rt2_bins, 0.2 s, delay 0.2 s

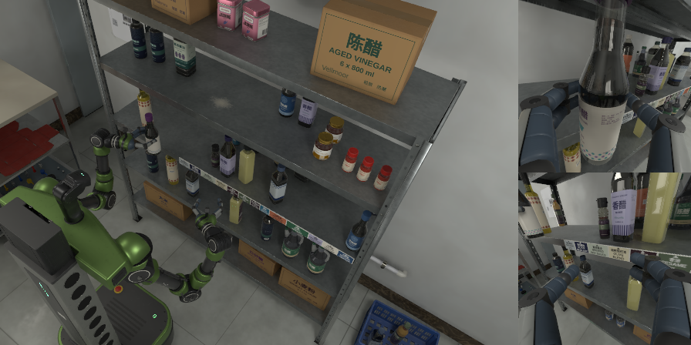R 504 -240 978, 85 51 -9, 51 -86 1, 72, tips 0 -46 145, 12 44 146, -12 44 146. L 596 172 1077, 85 -53 0, -53 -85 0, 55, tips 0 34 144, 12 -38 146, -12 -38 146. Base. Camera -380 -945 2442, 59 31 -74, 54 -84 8

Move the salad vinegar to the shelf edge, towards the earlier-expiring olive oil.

0 128 127 128 128 128 128 107 128 128 128 128 128 128 128 128 128 128 127 128 128 128 128 174 128 128 129 128 128 128 128 128 128 127 93 127
